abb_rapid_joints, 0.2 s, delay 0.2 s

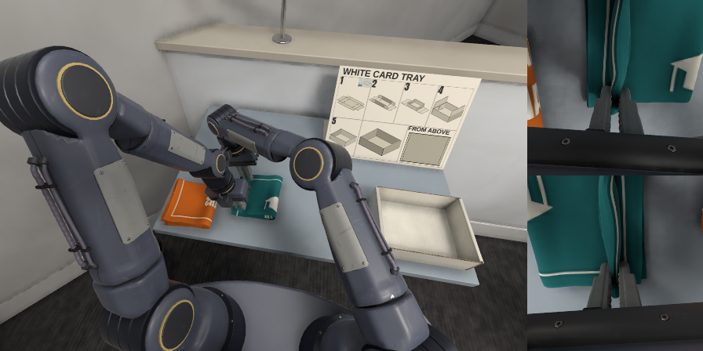R joints -33 85 23 40 -45 90 -125, 499 151 35, -8 -26 -96, -3 97 -26, 8. L joints -6 31 -8 123 -3 21 2, 390 150 35, 9 -26 -96, -1 -97 26, 8. Torso joints 490. Base. Camera 45 15 694, 58 11 -81, 18 -98 0
T_ROB_R: MoveAbsJ [-32.8,84.9,23.4,39.6,-45.2,90.0,-125.2], vmax, fine, tool0;
T_ROB_R: g_MoveTo 7.6;
T_ROB_L: MoveAbsJ [-6.2,30.7,-7.6,123.4,-3.2,20.9,1.7], vmax, fine, tool0;
T_ROB_L: g_MoveTo 7.6;
Set_torso [489.9];
Set_base [0.0,0.0,0.0];

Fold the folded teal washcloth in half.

T_ROB_R: MoveAbsJ [-32.8,84.9,23.4,39.3,-45.2,90.3,-125.5], vmax, fine, tool0;
T_ROB_R: g_MoveTo 17.6;
T_ROB_L: MoveAbsJ [-6.7,30.4,-7.7,123.5,-3.1,21.2,2.1], vmax, fine, tool0;
T_ROB_L: g_MoveTo 22.6;
Set_base [0.0,-0.2,0.0];
